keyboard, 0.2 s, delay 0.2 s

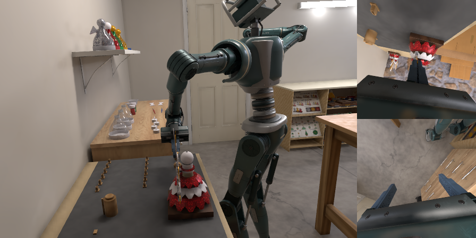R 454 120 1691, 0 100 0, -64 0 -77, 110. L -28 372 868, 4 53 -85, 100 0 5, 1. Base. Camera 1306, -1 26 96, 100 5 0

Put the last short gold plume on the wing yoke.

L> a1 z13
